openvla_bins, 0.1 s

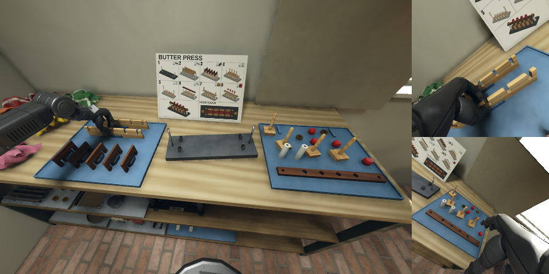R 465 38 284, 1 70 71, 10 -71 69, 96, tips 15 -12 123, 21 106 124, 4 106 125, -13 107 122, -28 104 102. L -421 -33 665, 1 70 71, -10 71 -70, 4, tips 15 -36 124, 24 -54 125, 7 -55 125, -10 -40 63, -21 -39 57. Base. Head 6 37. Camera 497, -1 -70 -72

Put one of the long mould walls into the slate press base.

128 128 128 128 128 128 255 128 128 128 128 128 128 128 128 128 128 128 128 128 128 128 128 124 125 128 128 128 0 128 128 128 128 128 128 128 128 128 128 128 127 128 129 128 128 128 128 128 128
